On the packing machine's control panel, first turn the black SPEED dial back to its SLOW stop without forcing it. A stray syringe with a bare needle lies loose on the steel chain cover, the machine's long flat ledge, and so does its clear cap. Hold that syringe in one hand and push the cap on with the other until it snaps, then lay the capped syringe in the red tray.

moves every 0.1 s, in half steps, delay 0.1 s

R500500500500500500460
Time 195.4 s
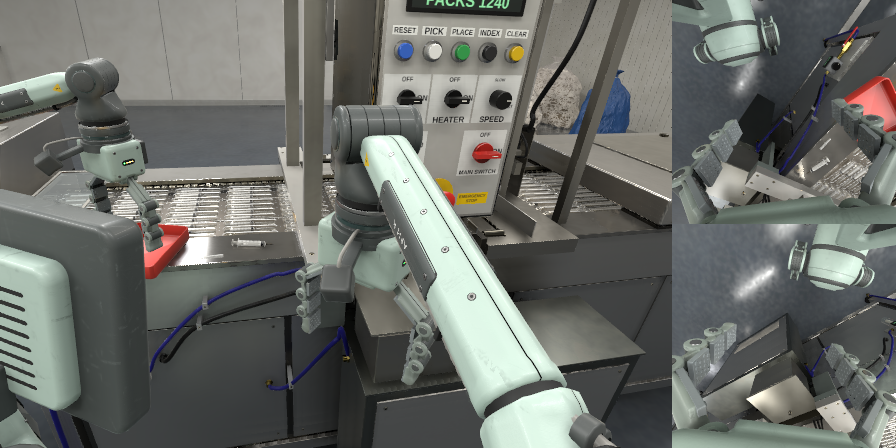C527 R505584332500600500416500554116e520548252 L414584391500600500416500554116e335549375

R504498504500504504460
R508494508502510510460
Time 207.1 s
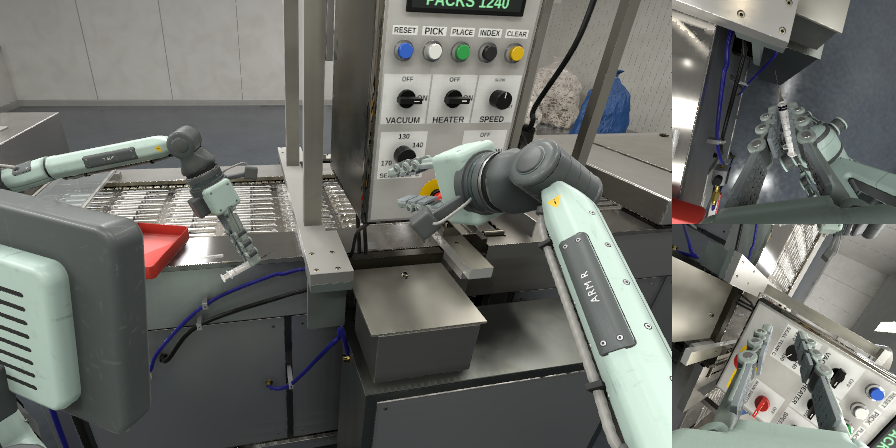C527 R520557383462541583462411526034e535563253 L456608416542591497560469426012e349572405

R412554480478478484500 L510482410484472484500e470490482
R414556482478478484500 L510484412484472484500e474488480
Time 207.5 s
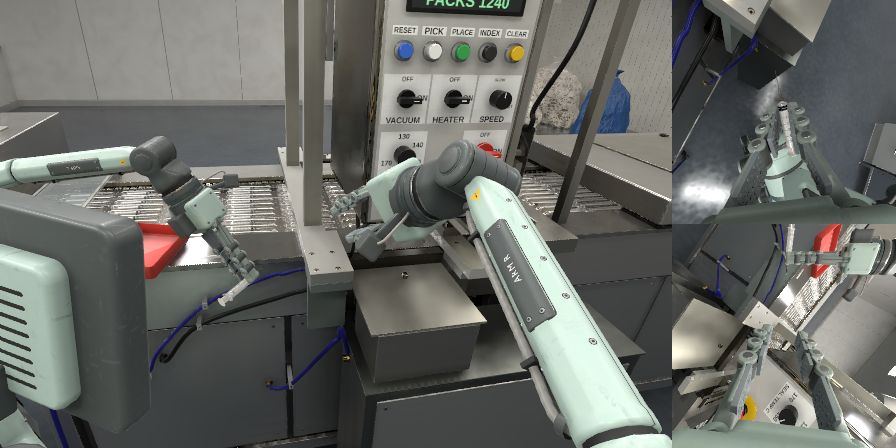C527 R500569379456559568446422532034e531557255 L458604396554584497570454446012e342569400

R414556482478476484500 L506490446490482490500e490492488
R414556482478476484500e486476540 L504492464494488494500e494492492
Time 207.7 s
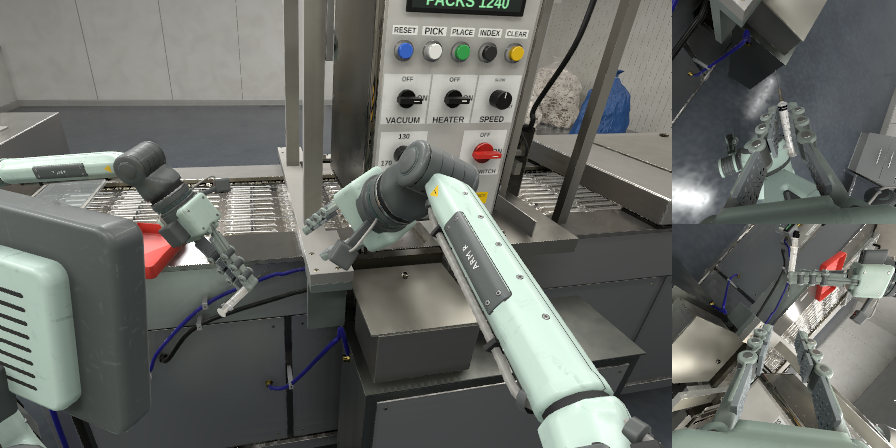C527 R491576377454567559438429533034e528554257 L459603388557582498572449454012e341568398

R414554482480478484500e492484542 L502496484e498494496
R416556484484482486500e496490544
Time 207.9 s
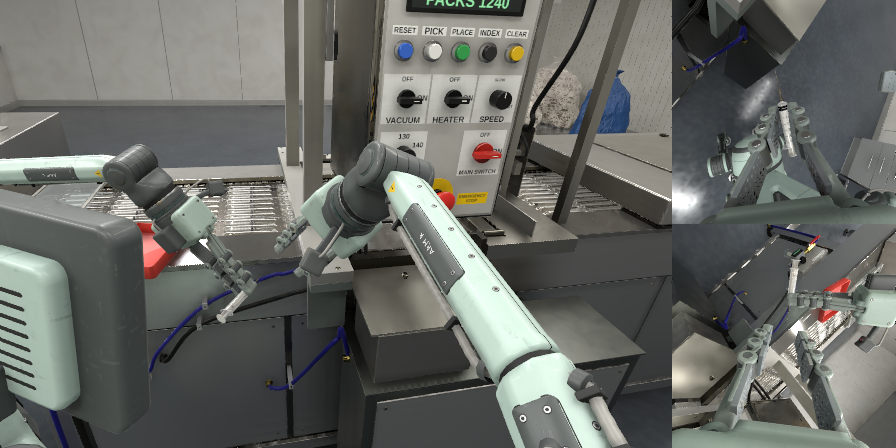C527 R481582375454574549431436533034e527551262 L459602385559581499573446457012e340567397

R422560490486484488500e498494548
R432562496488486490500e502500556
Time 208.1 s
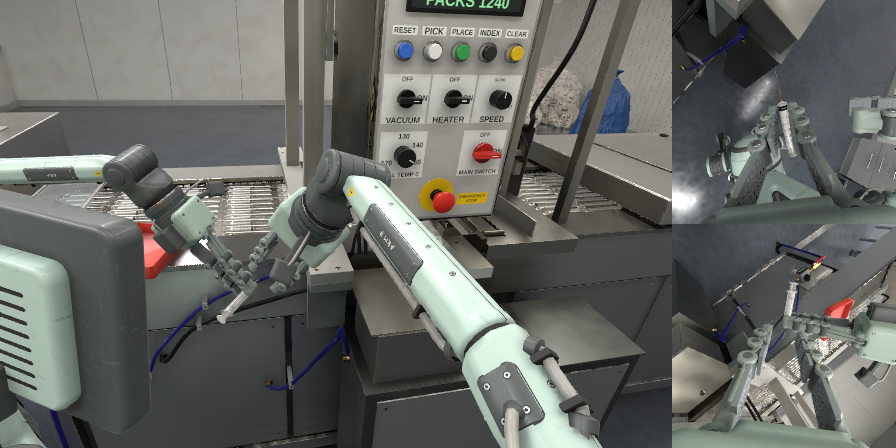C527 R471588373455580541425442532034e526550267 L459602385559581499573447457012e340566397

R450556506492490494500e504502550
R468548512496494496500e506506544
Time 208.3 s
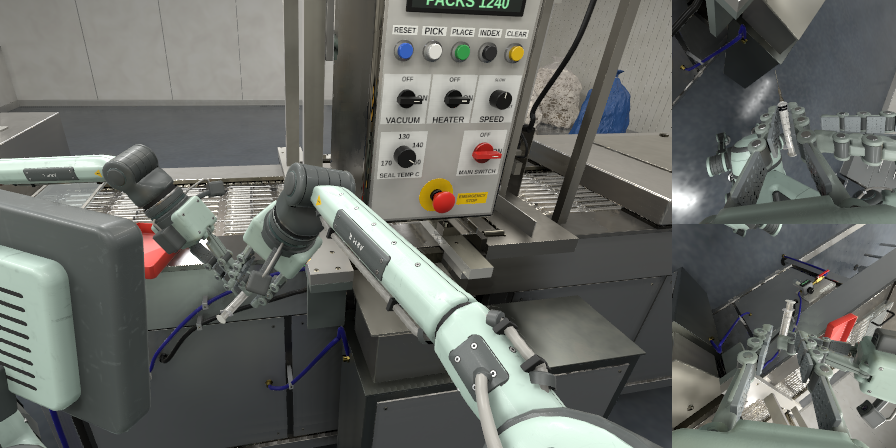C527 R464595373457583535422446531034e526549273 L459602385559581499573447457012e340567397

R478540514498496498500e510510538
R482534514e506508528
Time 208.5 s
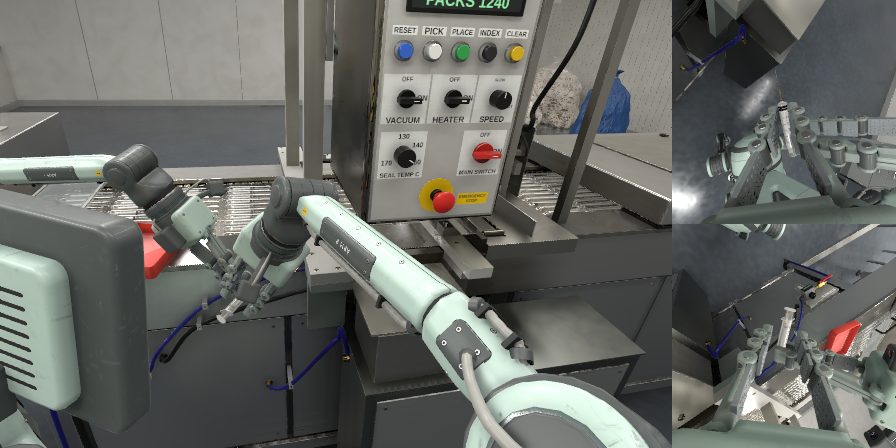C527 R461601375458584533420448530034e526550278 L459602385559581499573447457012e340566397

R490520508
hold
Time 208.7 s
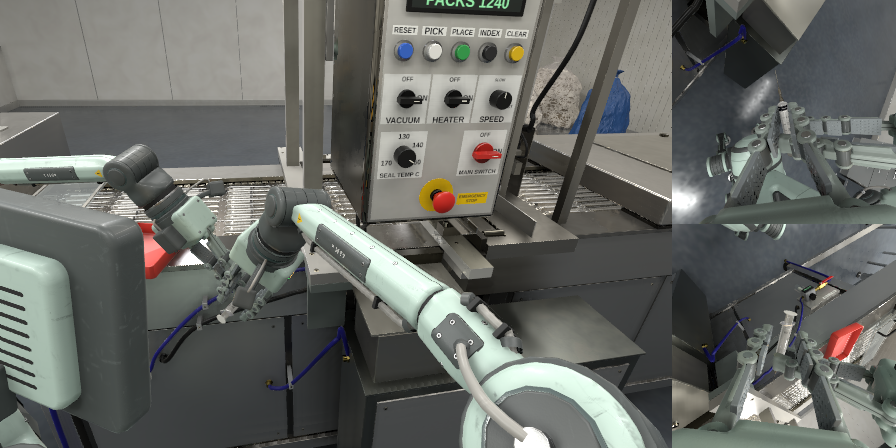C527 R460604376457584533420448530034e527551281 L459602385559581499573447457012e340566397

hold
hold
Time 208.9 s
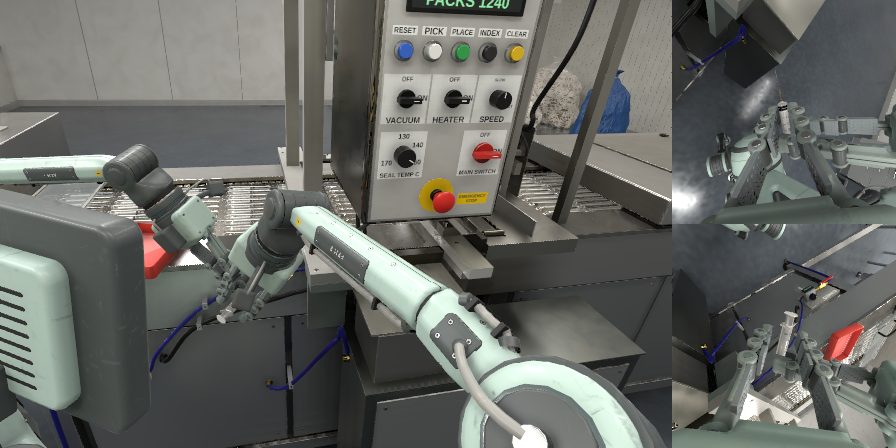C527 R460604376457584533420448530034e527551281 L459602385559581499573447457012e340567397

R500500502500500500466
hold
R500500500
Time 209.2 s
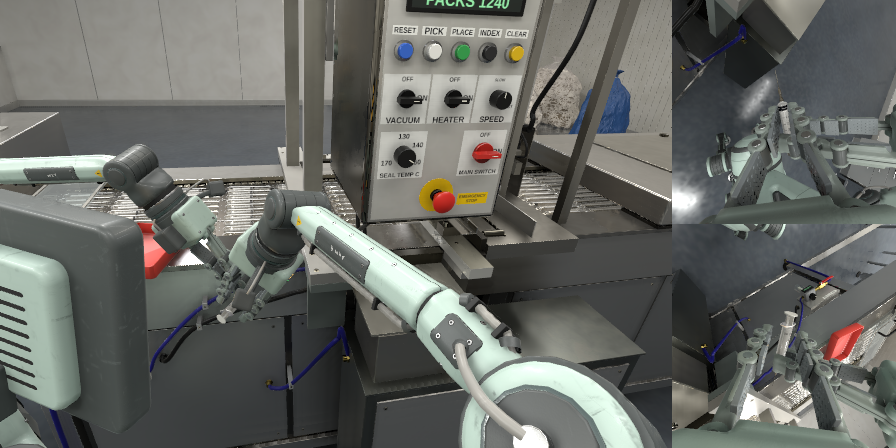C527 R460604376457584533420448530034e527551282 L459602385559581499573447457012e340567397

hold
hold
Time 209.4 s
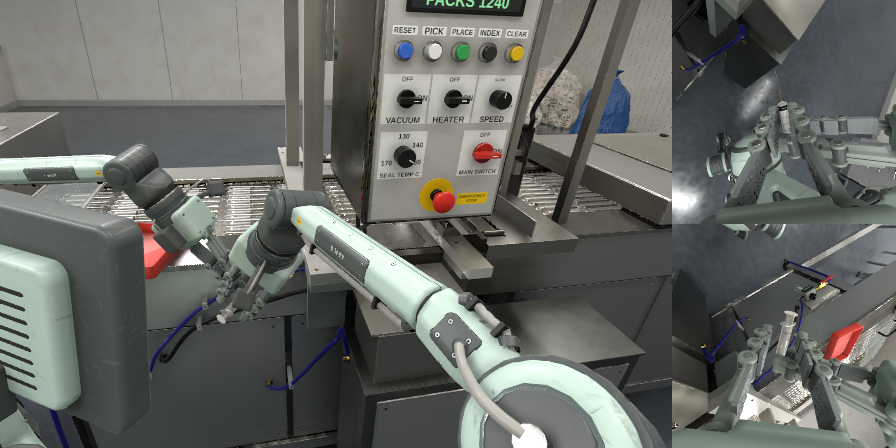C527 R460604376457584533420448530031e527551282 L459602385559581499573447457012e340567397

hold
L500500500500500500500
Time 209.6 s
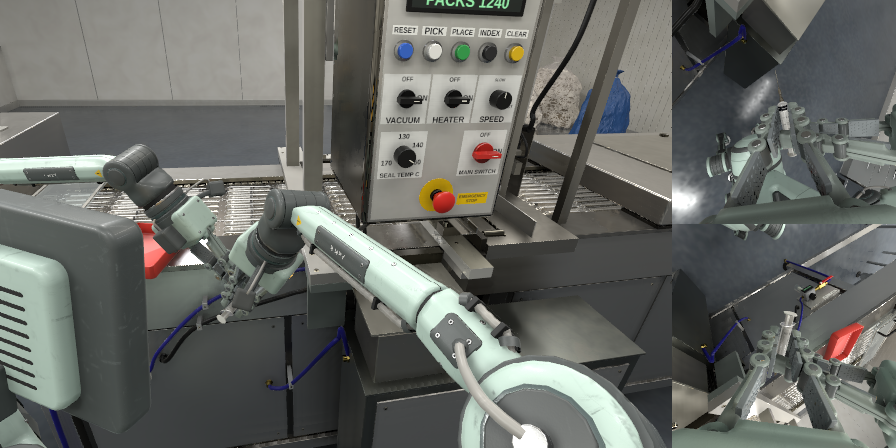C527 R459604376457584533420447530013e527551282 L460602385559581499573446457012e340566397

hold
hold
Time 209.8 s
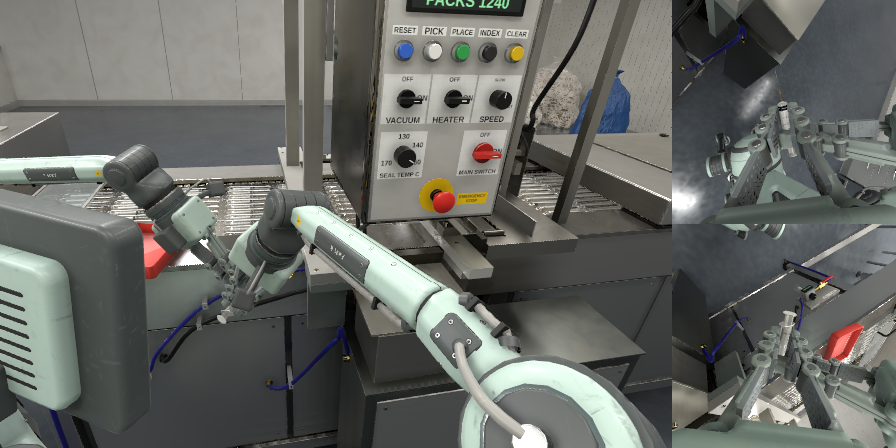C527 R459604376457584533420447530012e527551282 L460602385559581499573446457012e340566397

hold
L498500500500500500515
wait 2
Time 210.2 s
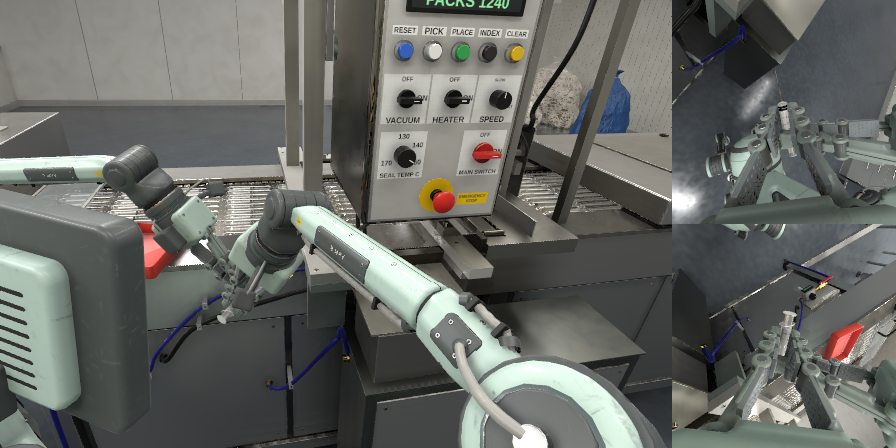C527 R459604376457584533420448530012e527551282 L459602385559581499573446457012e340567397

hold
hold
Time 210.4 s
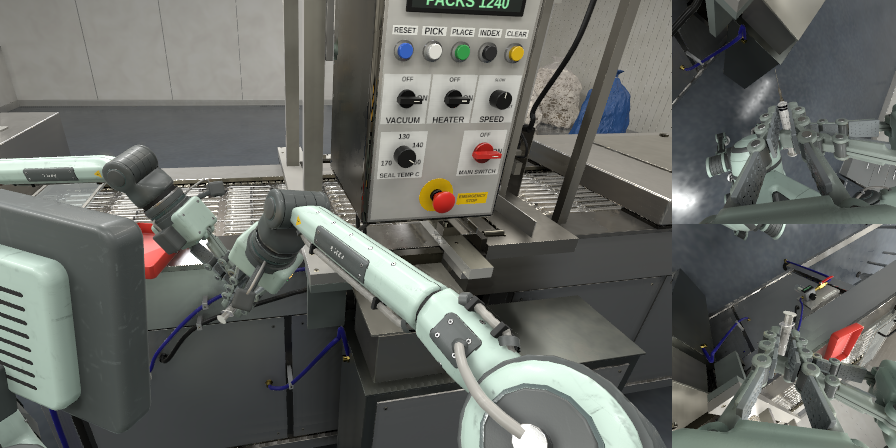C527 R460604376457584533420448530012e527551282 L459602385559581499573446457016e340567397

hold
hold
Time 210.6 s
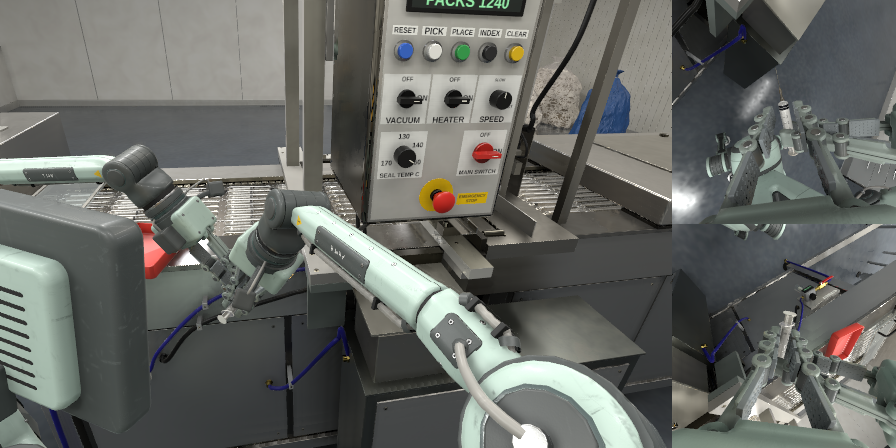C527 R460604376457584533420448530012e527551282 L459602385559581499573446457027e340567397

hold
L490488502
L472466506500502500500
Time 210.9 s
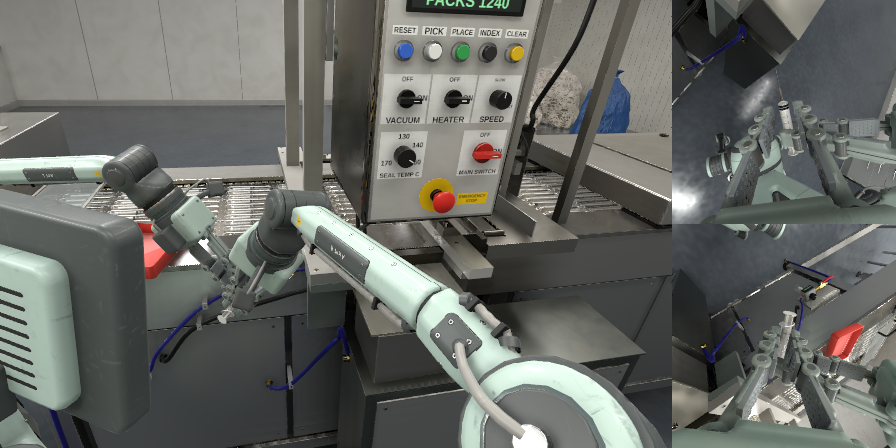C527 R460604376457584533420448530012e527551282 L459602385559581499573446457027e340567397

L458462526502508506492
L454484556506520514500
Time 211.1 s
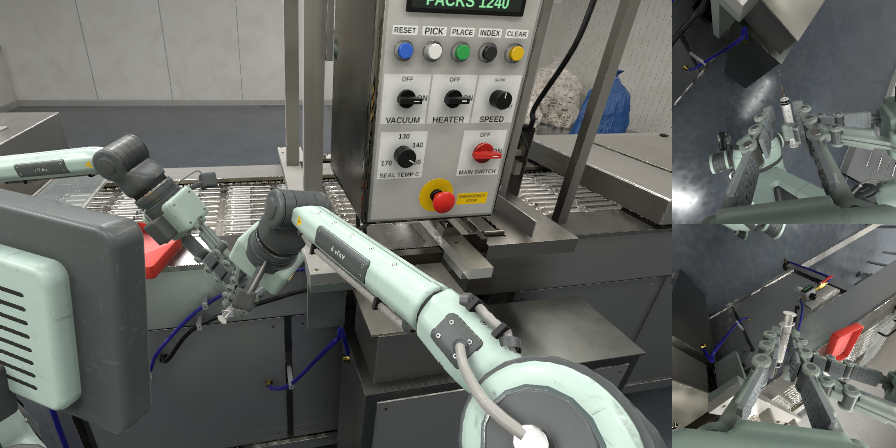C527 R460604376457584533420447530012e527551282 L455597387559581498572447456027e338567396

L456506578510528518500e502524518
L460518586510530520500e510522522
